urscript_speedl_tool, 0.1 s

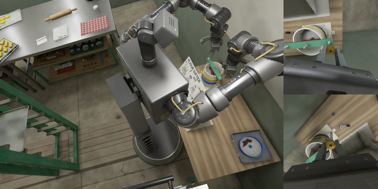R 396 913 597, 1 100 0, -25 0 -97, 29. L 341 911 778, 1 100 0, 10 0 99, 29. Base. Camera 1154, -13 87 47, 99 15 0

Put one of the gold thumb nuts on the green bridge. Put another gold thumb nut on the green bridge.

speedl(in_tool([-0.040, -0.005, 0.044, 0.01, 0.01, -0.19]), a=5) # right
rq_move(255) # right
speedl(in_tool([0.013, -0.008, 0.036, 0.00, 0.00, 0.00]), a=5) # left
rq_move(255) # left
set_base([0.000, 0.000, 0.00])
